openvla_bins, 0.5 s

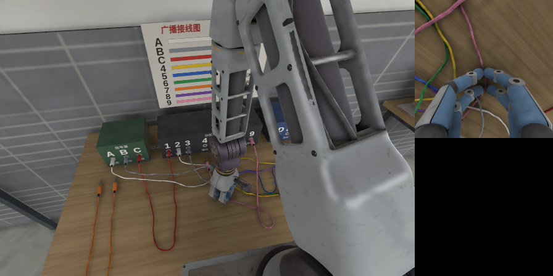R 56 198 668, 1 71 70, -59 58 -57, 0, tips 18 -7 147, 18 7 147, -18 12 146, -18 -9 146. Base. Head -10 47. Camera 637, 0 -69 -73

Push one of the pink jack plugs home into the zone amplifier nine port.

118 130 119 130 134 134 0 128 132 128 128 125 128 128 125 128 128 132 128 128 128 128 128 128
